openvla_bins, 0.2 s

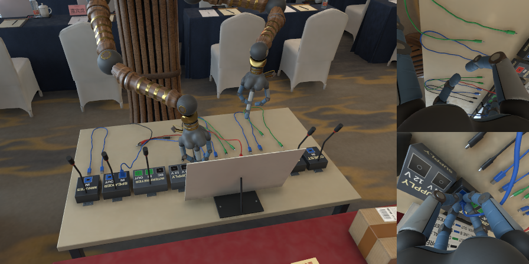R 3 130 1330, 16 83 53, 98 -22 4, 8, tips 0 -14 178, 13 1 178, -1 13 178, -12 0 177. L 274 -140 1539, 0 81 59, 94 20 -26, 23, tips 0 21 163, 146 0 158, 0 -21 163, -146 0 158. Base. Camera 965, 0 -80 -60

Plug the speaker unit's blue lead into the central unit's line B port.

127 126 126 129 133 121 0 128 128 128 128 128 128 128 128 128 128 128 128 128 129 128 128 128 128 30 128 128 128 128 128 128 128 128 128 128 128 128 128 128 128
